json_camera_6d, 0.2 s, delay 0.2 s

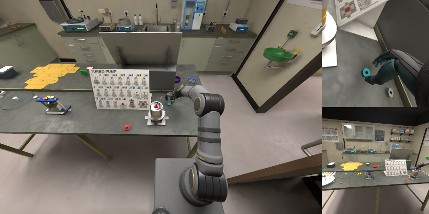R 69 -46 886, -1 64 77, -62 -61 50, 39, tips 13 14 104, 17 65 105, 4 65 105. Base. Head 0 50. Camera 688, 0 -64 -77
{"arm": {"position": [0.069, -0.046, 0.886], "rotation": [-0.786, 0.471, -0.399, -0.618, -0.609, 0.497], "gripper": 0.039, "thumb": [0.013, 0.014, 0.104], "index": [0.017, 0.065, 0.105], "middle": [0.004, 0.065, 0.105]}, "base": [0.000, 0.000, 0.000], "head": [0.001, 0.872]}

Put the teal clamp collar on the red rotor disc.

{"arm": {"position": [0.068, -0.027, 0.907], "rotation": [-0.787, 0.472, -0.399, -0.617, -0.610, 0.497], "gripper": 0.039, "thumb": [0.013, 0.013, 0.105], "index": [0.017, 0.065, 0.105], "middle": [0.004, 0.065, 0.106]}, "base": [0.000, 0.000, 0.000], "head": [0.002, 0.872]}
